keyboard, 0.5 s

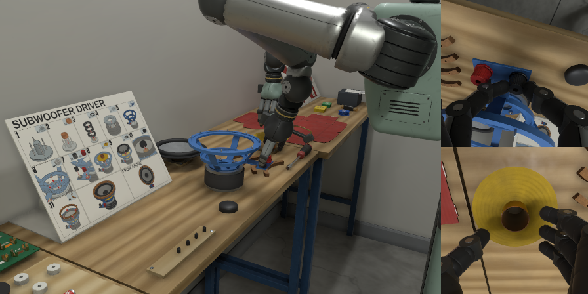R 202 417 1547, 1 100 -1, -47 0 -88, 57, tips 0 -38 145, 23 37 147, 0 36 147, -23 36 147. L 136 416 1131, -27 93 26, -36 15 -92, 13, tips 0 18 143, 23 -91 138, 0 -13 145, -23 -92 138. Base. Camera 1380, 1 32 95, 100 -3 0

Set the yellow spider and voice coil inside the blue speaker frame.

R> x1 L> d1 s1 e16 x13 thumb 0 1 2 index 0 12 6 middle 0 -3 4 ring 0 8 5
